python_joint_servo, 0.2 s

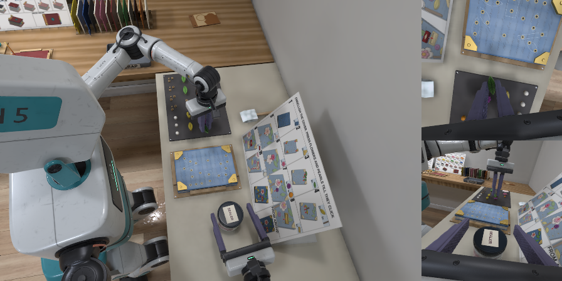R joints 81 76 -88 101 -20 60 -87, 438 -186 96, 7 95 -31, 100 -7 0, 105. L joints 107 34 -96 94 -75 94 -23, 475 154 64, -1 0 -100, -99 -15 1, 17. Torso joints 206. Base. Camera 284 -343 898, 20 45 -87, 94 -35 3
right.servo_j([1.410, 1.335, -1.531, 1.765, -0.357, 1.056, -1.518])
right.gripper.move(0.105)
left.servo_j([1.873, 0.599, -1.669, 1.634, -1.315, 1.635, -0.394])
left.gripper.move(0.017)
torso.move(0.206)
base.move(0.000, 0.000, 0.000)

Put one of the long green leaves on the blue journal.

right.servo_j([1.408, 1.335, -1.532, 1.764, -0.356, 1.056, -1.522])
left.servo_j([1.865, 0.436, -1.666, 1.537, -1.299, 1.608, -0.216])
left.gripper.move(0.011)
torso.move(0.207)
